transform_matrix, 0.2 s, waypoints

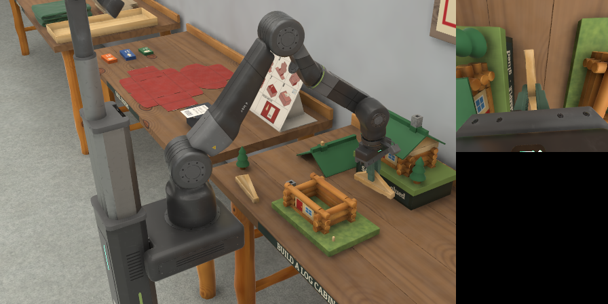R 611 -162 102, 15 2 -99, -98 -12 -15, 13. Base. Camera -432 -1228 1036, 39 77 -50, 88 -47 -4
matrix: 0.126 -0.981 0.148 0.611 -0.992 -0.125 0.019 -0.162 0.000 -0.149 -0.989 0.102; gripper: 0.013
base: 0.000 0.000 0.000

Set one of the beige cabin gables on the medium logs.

matrix: 0.403 -0.909 0.111 0.575 -0.915 -0.400 0.049 -0.171 0.000 -0.121 -0.993 0.141; gripper: 0.000
